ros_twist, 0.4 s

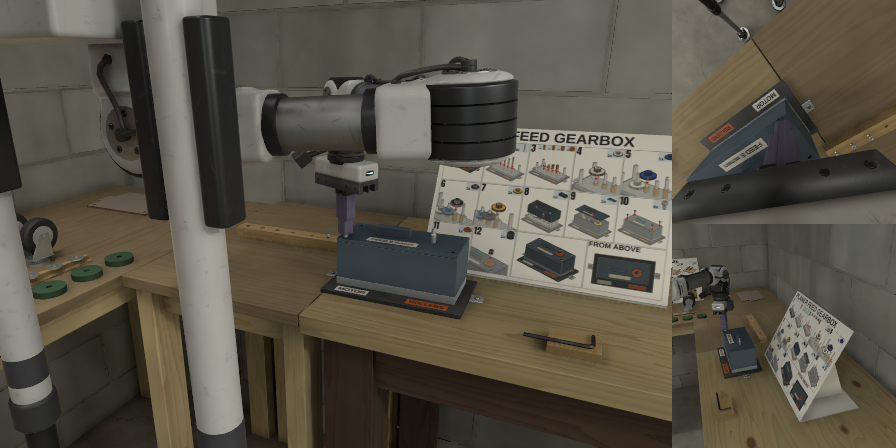R 553 -106 114, 0 1 -100, 38 92 1, 0. Base. Camera -237 -459 399, 86 41 -31, 42 -91 -1

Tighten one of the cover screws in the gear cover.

twist: {linear: {x: 0.000, y: 0.000, z: -0.029}, angular: {x: 0.00, y: 0.00, z: 0.00}}
gripper: {position: 0.000}
cmd_vel: {linear: {x: 0.000, y: 0.000}, angular: {z: 0.000}}
